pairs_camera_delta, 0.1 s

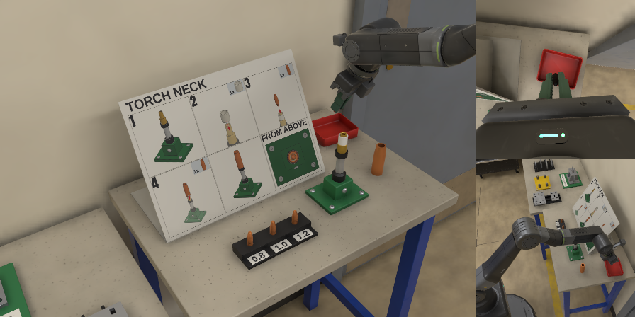R 251 -134 1263, -25 56 79, 73 -43 53, 10. Camera 1574, -3 -80 -60

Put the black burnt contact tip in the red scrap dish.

position x=-1 y=+9 z=+22 rotation rx=+0.6 ry=+1.9 rz=+2.5 grip=-10
